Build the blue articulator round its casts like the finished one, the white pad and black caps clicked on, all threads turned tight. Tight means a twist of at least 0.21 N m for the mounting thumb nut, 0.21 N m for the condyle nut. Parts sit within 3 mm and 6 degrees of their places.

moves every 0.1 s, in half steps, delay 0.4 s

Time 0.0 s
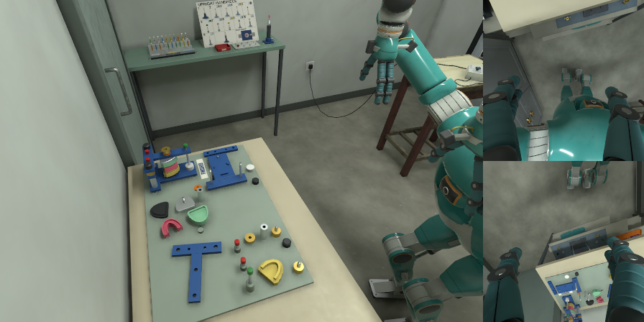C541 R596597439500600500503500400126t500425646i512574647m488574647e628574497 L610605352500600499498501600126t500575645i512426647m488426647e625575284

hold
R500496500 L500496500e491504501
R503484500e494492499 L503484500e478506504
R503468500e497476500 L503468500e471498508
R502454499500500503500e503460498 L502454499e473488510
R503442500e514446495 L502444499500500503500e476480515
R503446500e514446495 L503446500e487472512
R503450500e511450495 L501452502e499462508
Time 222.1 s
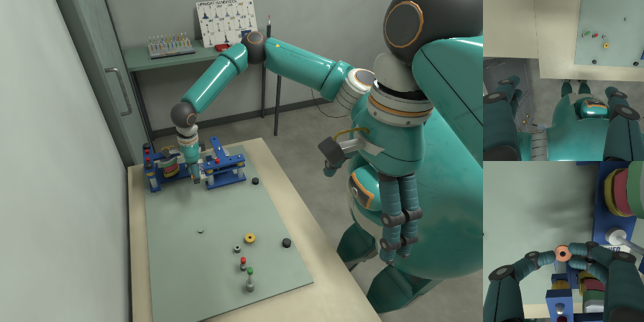C541 R459658415500600500470500595016t500481630i512514631m488515631e511573463 L540575313500600500472500596126t500575645i512426647m488426647e570553255

R574478580
R556502558
R533522533
R513522515
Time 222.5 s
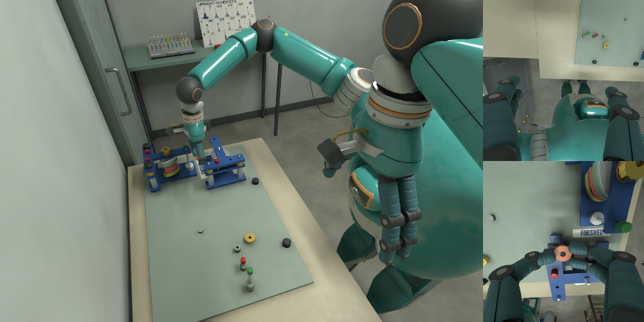C541 R466644422499600500470500595016t500481630i512514631m488515631e519567472 L540575313500600500472500596126t500575645i512426647m488426647e570553255

hold
hold
hold
R500506500
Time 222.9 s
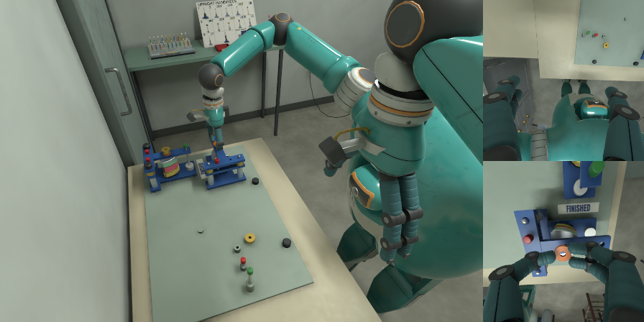C541 R479643434500600499470501595016t500481630i512514631m488515631e532568485 L540575313500600500472500596126t500575645i512426647m488426647e571553255

R498514501
R498518501
R498518501
R500516500
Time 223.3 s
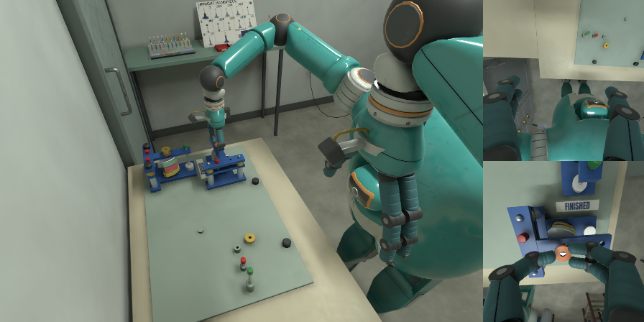C541 R479644435500600499470501595016t500481630i512514631m488515631e532568485 L540575313500600500472500596126t500575645i512426647m488426647e570552255

R500516500
hold
hold
hold
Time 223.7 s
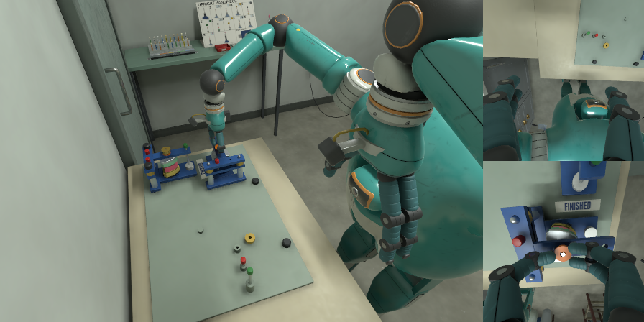C541 R479648435500600499470501595016t500481630i512514631m488515632e531569485 L540575313500600500472500596126t500575645i512426647m488426647e570552255

Rt500502499i500498499m500498499
Rt500499500i500499500m500499500
Rt500498500i500502500m500502500
Rt500497500i500503500m500503500
Rt500496500i500505500m500505500
Rt500499500i500505500m500505500
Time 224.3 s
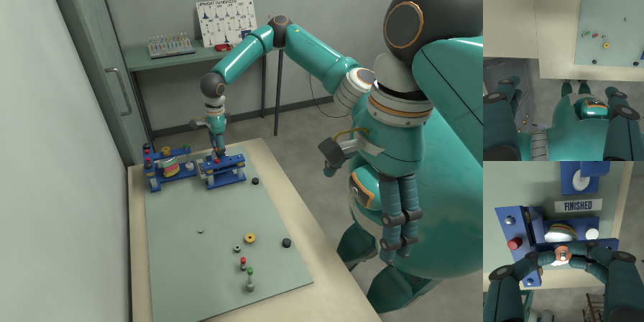C541 R479650435500600499470501595016t500481630i512514631m488515632e531570485 L540575313500600500472500596126t500575645i512426647m488426647e570552255

Rm500503499
hold
hold
hold
